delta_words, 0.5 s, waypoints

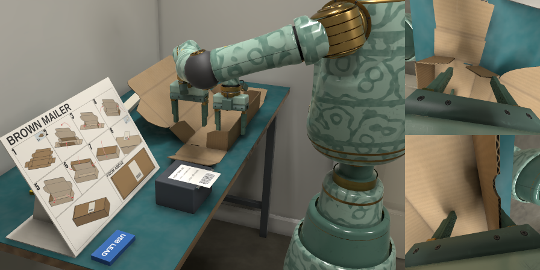R 98 670 1436, 2 99 -15, 93 -7 -36, 77. L -36 599 1354, 2 100 -1, -93 3 37, 86. Base. Camera 688, 0 43 90, 100 -1 0

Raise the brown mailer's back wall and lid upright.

R down 8 tipnear 1 tipright 1 open 1 L right 47 down 10 near 17 tipnear 1 tipright 2 close 11 B500500500
